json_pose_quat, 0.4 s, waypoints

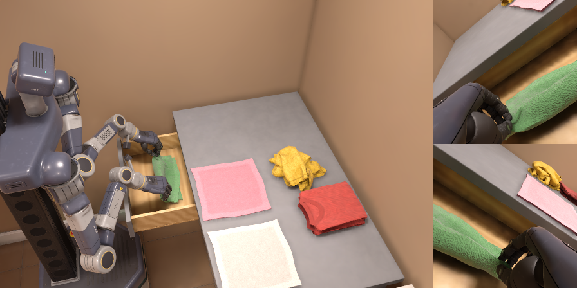R 383 -54 757, 11 11 -99, 99 -2 11, 0, tips 18 46 121, 21 61 126, 4 58 125, -13 54 122, -28 55 109. L 383 162 756, 10 -5 -99, -99 -1 -10, 0, tips 16 -47 121, 20 -60 125, 3 -58 124, -13 -54 122, -28 -56 109. Base. Camera 344 -1142 2180, 17 66 -73, 97 -24 0
{"right": {"position": [0.383, -0.054, 0.757], "rotation": [0.001, 0.709, 0.701, 0.077], "gripper": 0.000, "thumb": [0.018, 0.046, 0.121], "index": [0.021, 0.061, 0.126], "middle": [0.004, 0.058, 0.125], "ring": [-0.013, 0.054, 0.122], "little": [-0.028, 0.055, 0.109]}, "left": {"position": [0.383, 0.162, 0.756], "rotation": [0.018, -0.707, 0.705, -0.054], "gripper": 0.000, "thumb": [0.016, -0.047, 0.121], "index": [0.020, -0.060, 0.125], "middle": [0.003, -0.058, 0.124], "ring": [-0.013, -0.054, 0.122], "little": [-0.028, -0.056, 0.109]}, "base": [0.000, 0.000, 0.000]}

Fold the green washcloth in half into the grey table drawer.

{"right": {"position": [0.359, -0.054, 0.733], "rotation": [-0.023, 0.708, 0.704, 0.053], "thumb": [0.018, 0.067, 0.110], "index": [0.020, 0.042, 0.119], "middle": [0.005, 0.050, 0.122], "ring": [-0.013, 0.053, 0.122]}, "left": {"position": [0.359, 0.162, 0.733], "rotation": [-0.007, -0.707, 0.707, -0.031], "thumb": [0.019, -0.066, 0.111], "index": [0.020, -0.042, 0.118], "middle": [0.004, -0.051, 0.121]}}
